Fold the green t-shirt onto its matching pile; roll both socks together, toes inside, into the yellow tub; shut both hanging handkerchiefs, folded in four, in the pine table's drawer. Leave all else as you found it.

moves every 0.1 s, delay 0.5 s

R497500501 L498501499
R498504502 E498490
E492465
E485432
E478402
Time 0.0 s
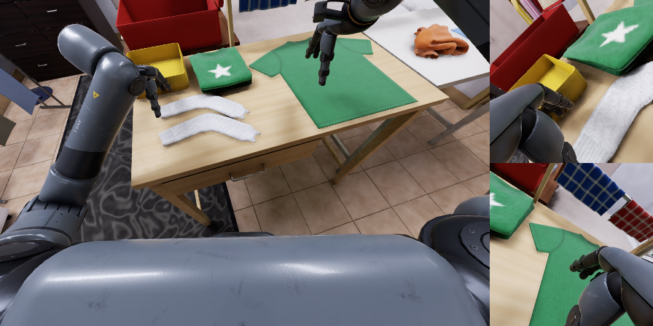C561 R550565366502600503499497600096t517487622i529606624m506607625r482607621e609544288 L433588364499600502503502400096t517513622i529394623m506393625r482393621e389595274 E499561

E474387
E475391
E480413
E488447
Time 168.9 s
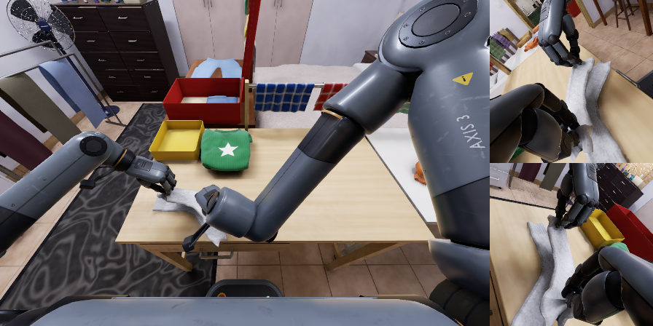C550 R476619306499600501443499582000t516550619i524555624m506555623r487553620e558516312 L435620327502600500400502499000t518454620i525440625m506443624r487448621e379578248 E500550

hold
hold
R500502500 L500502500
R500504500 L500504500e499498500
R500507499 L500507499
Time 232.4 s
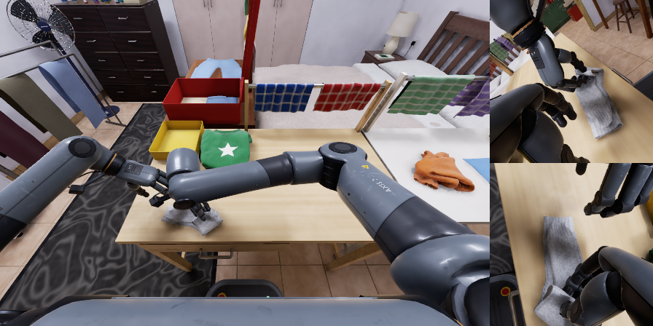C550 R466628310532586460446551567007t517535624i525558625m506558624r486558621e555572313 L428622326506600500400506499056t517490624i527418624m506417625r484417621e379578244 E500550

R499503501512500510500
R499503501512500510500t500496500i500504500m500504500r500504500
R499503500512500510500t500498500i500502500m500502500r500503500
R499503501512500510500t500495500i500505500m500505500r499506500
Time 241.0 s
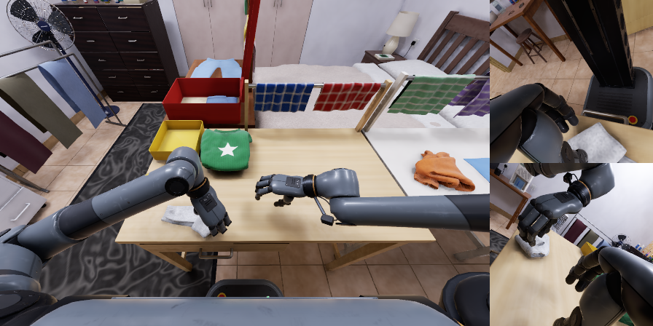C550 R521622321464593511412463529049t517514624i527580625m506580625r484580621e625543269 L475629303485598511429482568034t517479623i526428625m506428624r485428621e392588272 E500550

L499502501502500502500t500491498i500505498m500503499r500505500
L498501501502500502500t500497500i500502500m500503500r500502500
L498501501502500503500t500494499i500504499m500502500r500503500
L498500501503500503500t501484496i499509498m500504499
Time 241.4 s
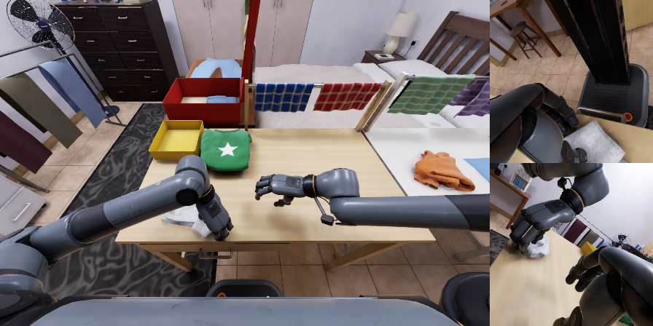C550 R521622321464593511412463529049t517514624i527580625m506580625r484580621e625543269 L475635302480597513430477568031t517477623i526430625m506429624r485431621e394590273 E500550

L498500502503500502500t503472490i499517495m500508498r500503500
L498500501502500502500t504473488i499516494m500509497r500503500
L498500501502500502500t503480491i499513495m500508498r500504500
L498499502500500500500i499515494r500504500
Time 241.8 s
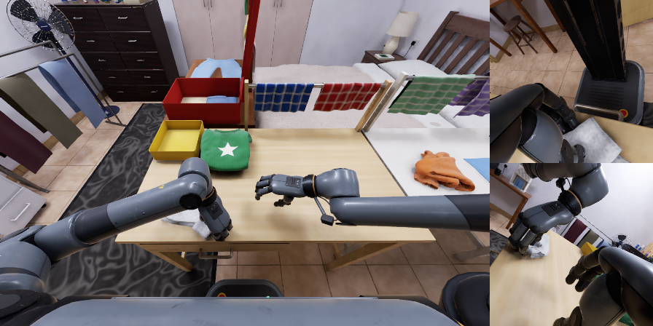C550 R521622321464593511412463529049t517514624i527580625m506580625r484580621e625543269 L475636303477596515431473567023t517472623i525434624m506432624r486434621e394591273 E500550

L498498502497500497500t503481491m500506498r500503500
L497498503496500496500t503480491i499517494m500507498r500503500
L497499503496500495500
L498499502495500495500t503480490i498518493m500508497r500503500
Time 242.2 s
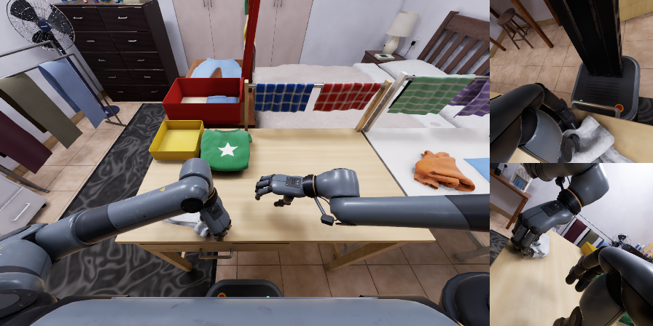C550 R521622321464593511412463529049t517514624i527580625m506580625r484580621e625543269 L474636303473594519432467566001t517457619i525441623m506438622r486438621e394590274 E500550

L498499502494500495500t504479490i498519493m500509497r500503500
hold
L499500500499500499500t504478489i498520492m500509497
Lt504477488m500510496r500502500
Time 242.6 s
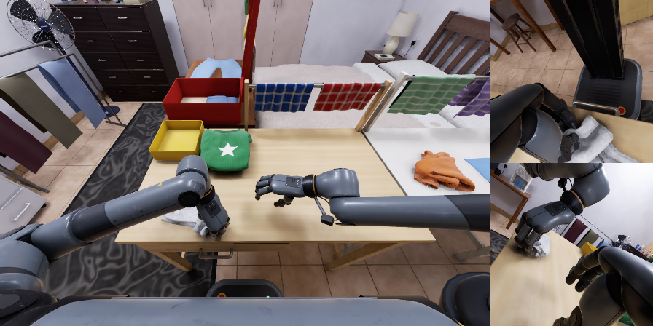C550 R521622321464593511412463529049t517514624i527580625m506580625r484580621e625543269 L473635304477596515431473567000t517456620i525441624m506439623r486442621e394590274 E500550

L500500500i498520491
hold
Lt504476488
hold
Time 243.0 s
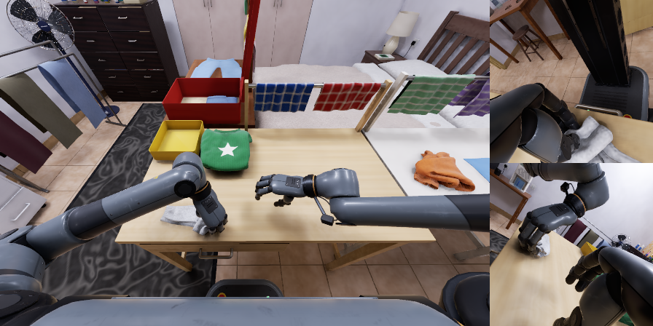C550 R521622321464593511412463529049t517514624i527580625m506580625r484580621e625543269 L473635305483598509429481568000t517457620i525442625m506440624r487445621e393589272 E500550

Li498521491
L500500500500500499500m500510496r500501500
L499497501498498496500
L497494501495497492500
L496491502494496490500t504475488
L496488504494496490500i498521491
L495487504494496490500m500511495r500501500
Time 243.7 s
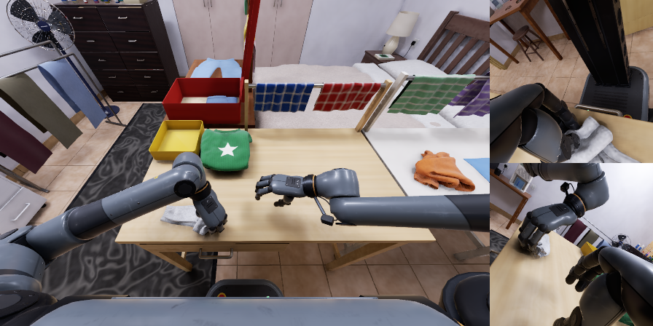C550 R521622321464593511412463529049t517514624i527580625m506580625r484580621e625543269 L473635305483598509429481568000t517457620i525442625m506441624r487447621e393589272 E500550

L494488504494495489500i498522490
L492490507494493489500t505475487
L489492509493491489500
L487494511493490489500
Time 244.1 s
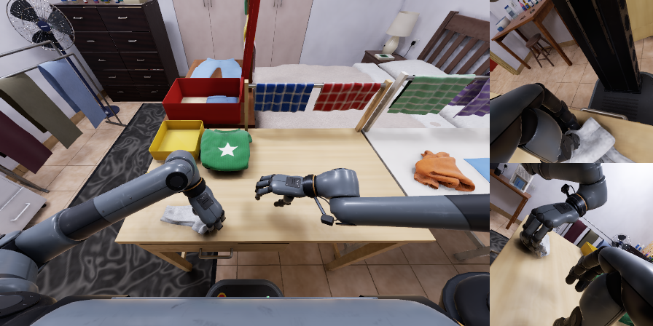C550 R521622321464593511412463529049t517514624i527580625m506580625r484580621e625543269 L472632305493600503425493566000t517457621i524442625m506441624r487448621e390588269 E500550

L486495513493490489500
L487496511493490490500t505475487i498523490
L490497508493490490500
L494499505496493493500m500512495
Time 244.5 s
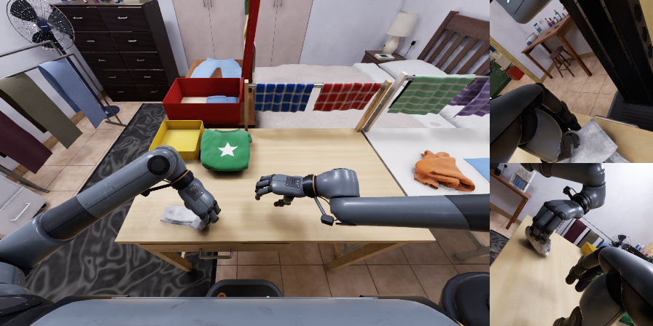C550 R521622321464593511412463529049t517514624i527580625m506580625r484580621e625543269 L470627307509599494420511560000t516456621i524442625m506441625r487449621e388587264 E500550

L498500502499497497500r500501500
hold
hold
hold
